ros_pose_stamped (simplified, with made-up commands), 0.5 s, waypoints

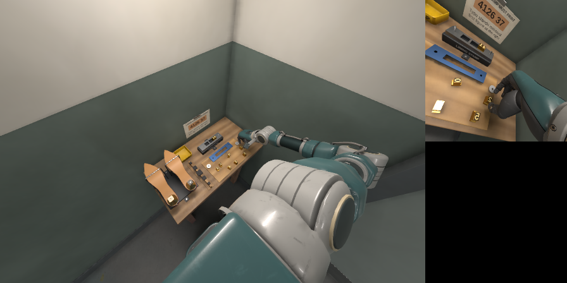R 341 -509 859, 1 0 -100, 99 -14 1, 13, tips 15 27 124, 15 67 126, 7 43 74, -10 40 66, -21 39 60. Base. Head -42 55. Camera 104 -55 1582, 43 -38 -82, -67 -74 0
pose: {position: {x: 0.3412, y: -0.5089, z: 0.8591}, orientation: {x: 0.756, y: 0.655, z: 0.002, w: 0.002}}
gripper: {position: 0.0134}
thumb: {thumb_x: 0.0149, thumb_y: 0.0269, thumb_z: 0.1243}
index: {index_x: 0.0149, index_y: 0.0675, index_z: 0.1260}
middle: {middle_x: 0.0066, middle_y: 0.0433, middle_z: 0.0737}
ring: {ring_x: -0.0097, ring_y: 0.0399, ring_z: 0.0655}
little: {little_x: -0.0213, little_y: 0.0388, little_z: 0.0596}
base: {forward: 0.0000, left: 0.0000, turn_left: 0.000}
head: {pan: -0.734, tilt: 0.961}

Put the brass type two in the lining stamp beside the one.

pose: {position: {x: 0.3420, y: -0.5104, z: 0.8375}, orientation: {x: 0.750, y: 0.662, z: 0.002, w: 0.001}}
gripper: {position: 0.0136}
thumb: {thumb_x: 0.0150, thumb_y: 0.0268, thumb_z: 0.1244}
index: {index_x: 0.0148, index_y: 0.0671, index_z: 0.1259}
middle: {middle_x: 0.0065, middle_y: 0.0432, middle_z: 0.0733}
ring: {ring_x: -0.0097, ring_y: 0.0399, ring_z: 0.0657}
little: {little_x: -0.0207, little_y: 0.0390, little_z: 0.0588}
